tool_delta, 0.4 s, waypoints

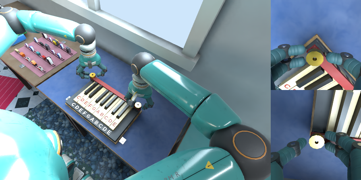R 49 544 307, 2 100 -1, -90 3 43, 33, tips 0 -26 145, 12 24 147, -12 24 147. L -169 561 466, -5 100 1, 98 4 18, 33, tips 0 25 129, 12 -24 130, -12 -25 130. Base. Camera 619, 5 82 57, 100 -7 0

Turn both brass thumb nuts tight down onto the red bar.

R500500500500497397501t500500501i500500500m500499500 L500500500501496397501t500500500i500501500m500500500 B499500500
